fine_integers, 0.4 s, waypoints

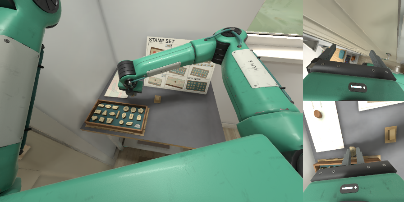R 553 -2 78, 34 -2 -94, -33 -94 -10, 17. L 237 296 767, -39 76 -52, 68 -15 -72, 110. Base. Head -12 52. Camera 128 -16 537, 60 -13 -79, -21 -98 0
55289,-227,7793,-30043,5341,-5299,1708,23749,29567,76706,-18458,-10505,-562,11000,0,0,0,-2148,9077

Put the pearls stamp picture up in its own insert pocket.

48180,438,7848,-29658,-4174,-4791,1125,23762,29528,76713,-18465,-10503,-564,11000,1,4,5,-2146,9077
